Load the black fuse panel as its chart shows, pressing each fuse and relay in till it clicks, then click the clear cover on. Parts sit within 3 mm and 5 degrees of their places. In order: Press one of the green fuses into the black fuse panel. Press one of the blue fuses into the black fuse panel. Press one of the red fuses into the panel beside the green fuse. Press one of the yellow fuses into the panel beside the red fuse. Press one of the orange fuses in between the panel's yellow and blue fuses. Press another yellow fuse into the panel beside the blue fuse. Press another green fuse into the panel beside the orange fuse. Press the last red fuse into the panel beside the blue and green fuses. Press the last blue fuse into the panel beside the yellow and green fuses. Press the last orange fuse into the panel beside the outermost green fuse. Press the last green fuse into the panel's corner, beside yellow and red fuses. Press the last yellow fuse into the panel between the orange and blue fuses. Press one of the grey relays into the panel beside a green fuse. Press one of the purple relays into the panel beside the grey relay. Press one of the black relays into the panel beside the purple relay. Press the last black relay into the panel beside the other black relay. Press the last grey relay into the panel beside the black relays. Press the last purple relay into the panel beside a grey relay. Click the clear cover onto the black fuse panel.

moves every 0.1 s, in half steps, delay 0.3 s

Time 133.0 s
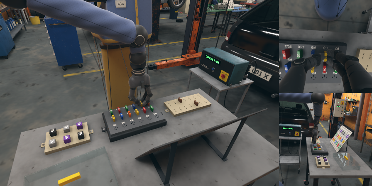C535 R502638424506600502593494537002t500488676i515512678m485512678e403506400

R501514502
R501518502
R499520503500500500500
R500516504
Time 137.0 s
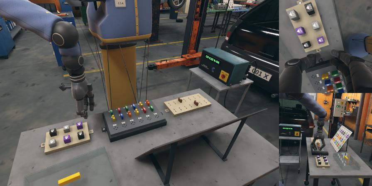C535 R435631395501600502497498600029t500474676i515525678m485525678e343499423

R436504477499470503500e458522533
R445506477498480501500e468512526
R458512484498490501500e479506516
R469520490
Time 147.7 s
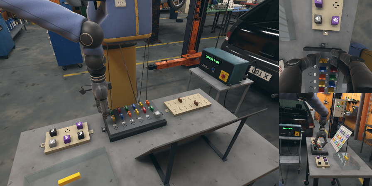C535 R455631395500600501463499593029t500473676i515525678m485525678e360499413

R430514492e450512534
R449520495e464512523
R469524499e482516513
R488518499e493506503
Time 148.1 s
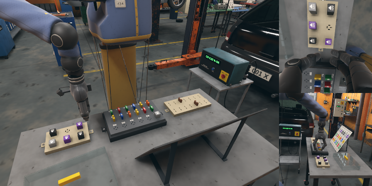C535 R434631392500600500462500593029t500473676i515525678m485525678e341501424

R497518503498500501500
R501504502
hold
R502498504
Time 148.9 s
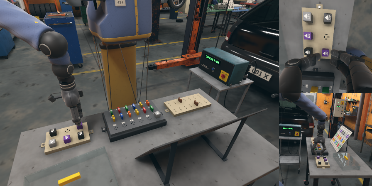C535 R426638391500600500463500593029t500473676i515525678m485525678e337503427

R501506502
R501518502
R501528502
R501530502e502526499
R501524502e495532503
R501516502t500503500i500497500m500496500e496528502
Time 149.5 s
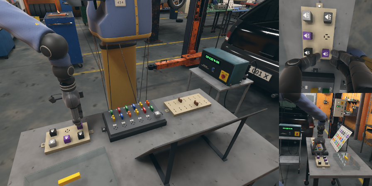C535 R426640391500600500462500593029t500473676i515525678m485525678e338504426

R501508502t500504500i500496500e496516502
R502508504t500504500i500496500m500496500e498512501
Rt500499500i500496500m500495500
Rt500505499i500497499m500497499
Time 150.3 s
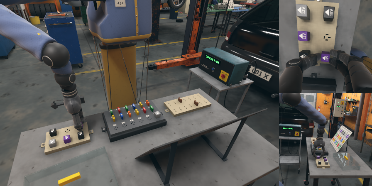C535 R426647391500600500462500593023t500476676i515522678m485521678e338510426

R501478502
R501458502
R506440504
R525428506
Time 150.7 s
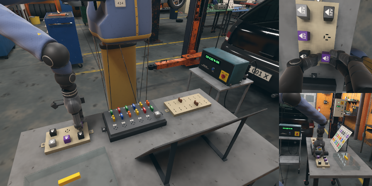C535 R426646391500600500462500593019t500479675i515521677m485520678e338510426

R550426508e523466483
R579446510
R597470510503500501500
R603490512
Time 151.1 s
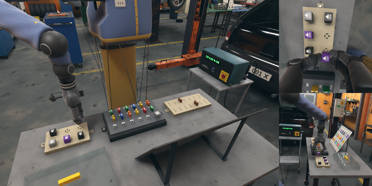C535 R428635391500600499462501593019t500479675i515521677m485520678e336507427

R604494511e589494450
R603496514
R603494514
R603494514502500499500
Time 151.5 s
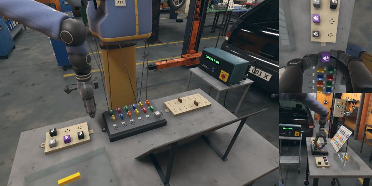C535 R446628393500600500463500593019t500479675i515521677m485520678e351503418

R605498513e600504463
R605498513e599504467
R603496512500500500500e595502472
R605496513
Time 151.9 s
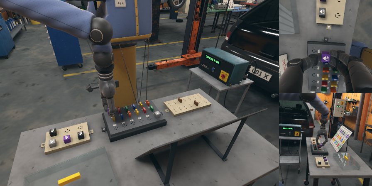C535 R468628395499600501463499593019t500479675i515521677m485520678e370502408

R603498514
R597500515500500500500
R589500512
R570508509e565514492
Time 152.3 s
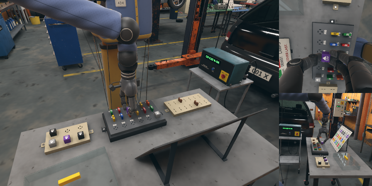C535 R491628397499600502463498593019t500479675i515521677m485520678e392502402

R554514508e546512494
R527518505e525512497
R508520503
R499516503
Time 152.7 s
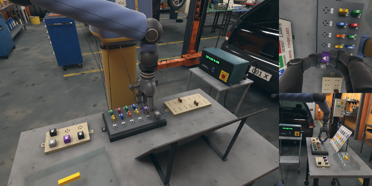C535 R509629399498600502463497593019t500479675i515521677m485520678e411504399

R502508504
hold
R502500504
hold
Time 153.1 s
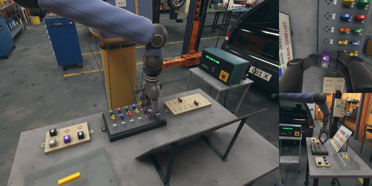C535 R513633400499600502463498593019t500479675i515521677m485520678e415506399

hold
hold
hold
hold
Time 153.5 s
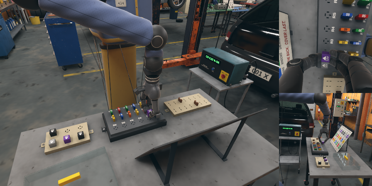C535 R513634400499600502463498593019t500479675i515521677m485520678e415507399

R501504502500496500500
R500512500501492502500
R498514501
R501510502500498500500
R501508502
R501508502
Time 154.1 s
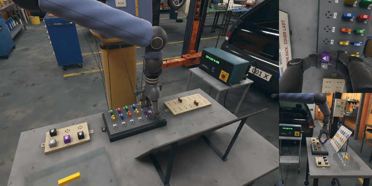C535 R513636400498600502460497592019t500479675i515521677m485520678e415507399

R501506502
hold
hold
R501506502
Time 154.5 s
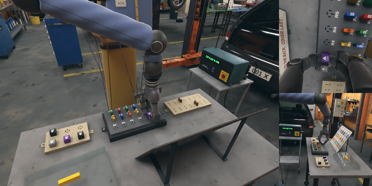C535 R513638399498600502459497591019t500479675i515521677m485520677e416509399

R501514502
R502520504
R500522504
R499520503
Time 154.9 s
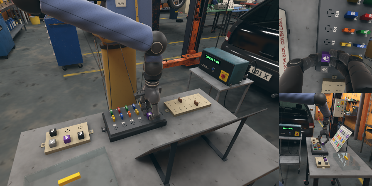C535 R513639399498600502459497591019t500479675i515521677m485520677e416509399

hold
hold
R501506502t500514495i500489497m500489497
R501500502t500499500i500499500m500499500
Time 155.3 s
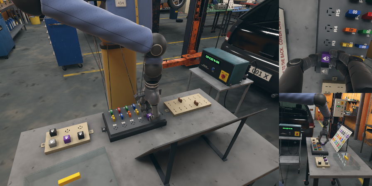C535 R513641399499600502459497591019t500480675i515521677m485520677e416511399

R502498504t500498500i500501500m500501500
R500498504t500497500i500502500m500502500
R502494504t500497500i500503500m500503500
R502490504
R502482504t500499500
R497472503t500501500i500499500m500500499
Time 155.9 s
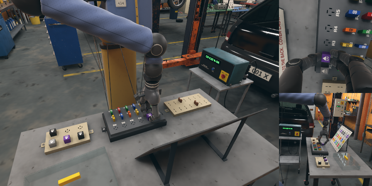C535 R512641399498600503459497591024t500477675i515523678m485523678e416511399

R487460500t500500501i500499500m500499500
R471454494t500499501m500500501
R441464483m500501501e439476506
R417482479500502500500e421484510
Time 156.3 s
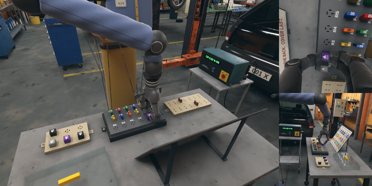C535 R512637400498600502459497591028t500475675i515525678m485525678e415509399

R402492473t500499500i500501500e407494514
R402496473e406496517
R404498474500502500500e414498520
R405498476498502501500e413498522
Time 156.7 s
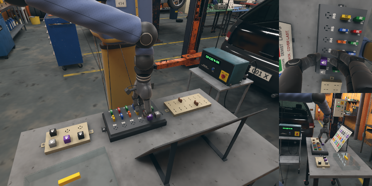C535 R501631396499600502460498592028t500474676i515525678m485525678e403504400

R404496474e411500526
R404496474e416504528
R402498475498502501500e419502531
R402498475e417500534
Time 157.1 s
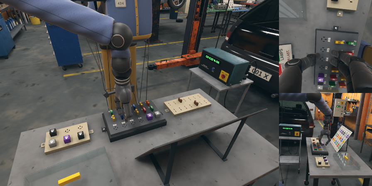C535 R480631390499600502461498592029t500474676i515525678m485525678e383503404

R402498475e417502536
R407496475500502500500e426504536
R409500476498502501500e431504536
R415506478e443508533
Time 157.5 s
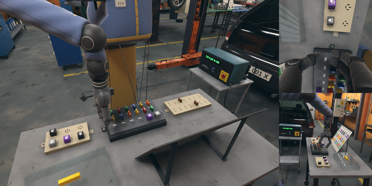C535 R459631383500600501462499592029t500474676i515526678m485525678e364502411

R434512482
R452520487
R473522495498502501500
R488522499
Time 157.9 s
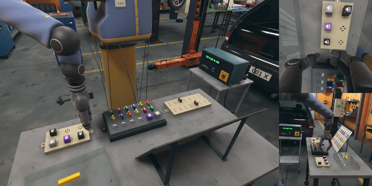C535 R439631378500600500462500593029t500474676i515526678m485525678e350503418

R496514502
R501506502
hold
R502498504
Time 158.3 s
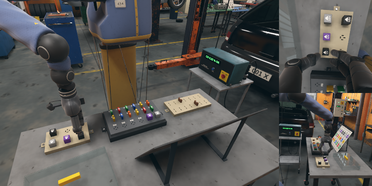C535 R432637375500600500463500593029t500474676i515526678m485525678e346505421

hold
hold
hold
R502508504
R502518504
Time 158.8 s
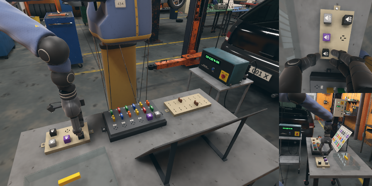C535 R432638375500600500463500593029t500474676i515526678m485525678e346506421

R502526504
R501528502
R501524502
R500518504t500504500i500497500m500495499
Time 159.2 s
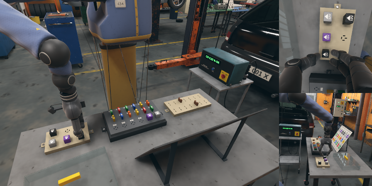C535 R432641375500600500463500593029t500474676i515526678m485525678e346507420

R500510504i500496500m500494499e505506497
R501502502t500504501m500495500
R503498501t500499500i500496500m500501500
Ri500496500m500501500
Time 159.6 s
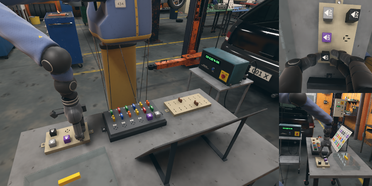C535 R432646376500600500463500593026t500475676i515524678m485523678e347510419

Rt500512496i500493498m500491497
Rt500524491i500486495m500483494
Rt500524490i500486494m500483494
R502488504t500521491i500485494
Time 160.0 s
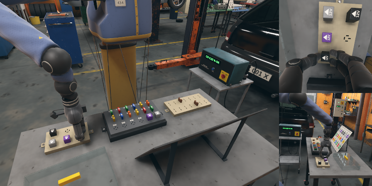C535 R432647375500600500463500593024t500475677i515521678m485522678e348510419

R502476504t500521491m500483494
R502454504i500484494m500482494
R506436504t500522491
R533424509502500499500t500523490i500482493m500480493e509468496
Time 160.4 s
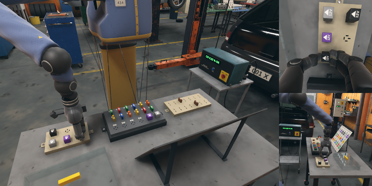C535 R432646375500600500463500593020t500479676i515521678m485521678e348509419

R564426519t500525489i500481493m500479492e537466481
R591448526t500528487i500479491m500477490
R606474530
R612490532503500501500t500527487
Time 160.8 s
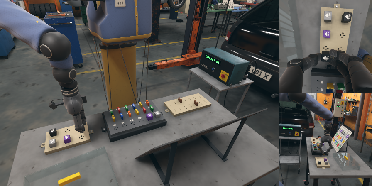C535 R436633377501600500463500593019t500479676i515521678m485521678e346504420

R611496535503500501500e590498456
R611498535
R613496534
R608498534
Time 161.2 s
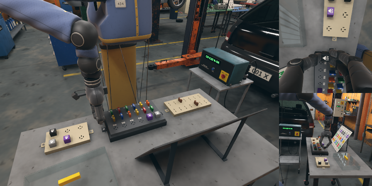C535 R458628383500600501463499593019t500479676i515521677m485521678e361501413

R610496533502500499500e599506472
R602498530e593502477
R598500530
R578506526
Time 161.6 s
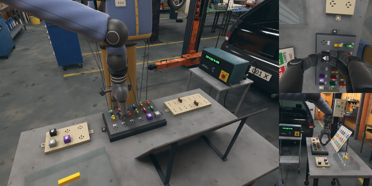C535 R482628390499600501463499593019t500479676i515521677m485521678e382502405

R558512520
R532518512
R511522506
R502518504
